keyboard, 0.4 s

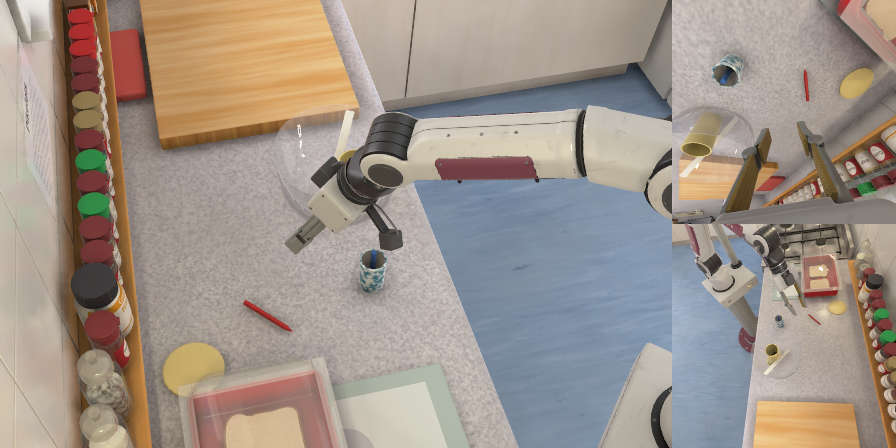R -29 953 740, -39 89 24, -59 -4 -81, 46. Camera 1117, 1 78 62, 100 -1 0

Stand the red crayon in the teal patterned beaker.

> a23 f69 s47 k4 q1 l8 x12
